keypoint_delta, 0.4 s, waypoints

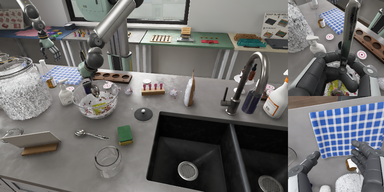R -707 541 1182, 0 100 0, 97 0 -26, 78, tips 0 -50 145, 23 46 147, 0 46 147, -23 47 147. L -345 480 824, -51 64 57, 79 8 61, 0, tips 0 24 139, 23 25 113, 0 21 79, -23 28 108. Base. Camera 1597, -2 62 79, 100 3 0

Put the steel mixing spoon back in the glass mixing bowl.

R500500500496499502505500500t500500500i500500500m500500500r500500500 L490526536552549468547548475t500500500i500503494m500498513r500504491 B500500500
